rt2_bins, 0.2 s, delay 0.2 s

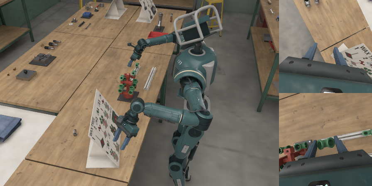R 523 -333 187, 47 -1 -88, -4 -100 -1, 55. L 342 644 335, 34 38 -86, 75 -66 0, 54. Base. Camera 79 1483 1283, 16 -79 -60, -98 -20 1

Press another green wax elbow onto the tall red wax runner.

0 129 166 137 128 128 129 151 128 128 128 128 128 128 129 128 128 128
